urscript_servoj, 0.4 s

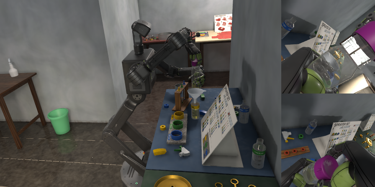R joints 126 -13 -95 79 104 -114 140, 390 88 1130, 1 0 -100, 57 -82 0, 48, tips 16 15 124, 24 78 125, 6 77 125, -10 43 55, -22 42 51. L joints 29 40 -33 104 129 -60 18, 373 49 1021, -65 -76 -2, -76 65 2, 27, tips 14 -12 123, 21 -61 127, 5 -47 124, -12 -55 121, -29 -71 109. Torso joints 404. Base. Camera 392 -1496 1642, -23 88 -41, 97 20 -11
servoj([2.1972, -0.2222, -1.6643, 1.3705, 1.8080, -1.9897, 2.4353]) # right
rq_move(128) # right
set_thumb([0.016, 0.015, 0.124]) # right
set_index([0.024, 0.078, 0.125]) # right
set_middle([0.006, 0.077, 0.125]) # right
set_ring([-0.010, 0.043, 0.055]) # right
set_little([-0.022, 0.042, 0.051]) # right
servoj([0.5002, 0.7068, -0.5749, 1.8151, 2.2485, -1.0411, 0.3167]) # left
rq_move(184) # left
set_thumb([0.014, -0.012, 0.123]) # left
set_index([0.021, -0.061, 0.127]) # left
set_middle([0.005, -0.047, 0.124]) # left
set_ring([-0.012, -0.055, 0.121]) # left
set_little([-0.029, -0.071, 0.109]) # left
set_torso([0.404])
set_base([0.000, 0.000, 0.0000])

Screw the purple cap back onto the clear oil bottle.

rq_move(168) # right
set_thumb([0.020, 0.056, 0.110]) # right
set_index([0.022, 0.055, 0.120]) # right
set_middle([0.006, 0.054, 0.118]) # right
set_ring([-0.010, 0.044, 0.055]) # right
set_little([-0.021, 0.042, 0.051]) # right
servoj([0.5113, 0.7125, -0.5837, 1.8222, 2.2363, -1.0393, 0.3307]) # left
rq_move(225) # left
set_thumb([0.020, -0.048, 0.117]) # left
set_index([0.019, -0.029, 0.114]) # left
set_middle([0.005, -0.044, 0.123]) # left
set_ring([-0.013, -0.052, 0.120]) # left
set_little([-0.029, -0.070, 0.109]) # left
set_base([0.000, 0.000, -0.0001])
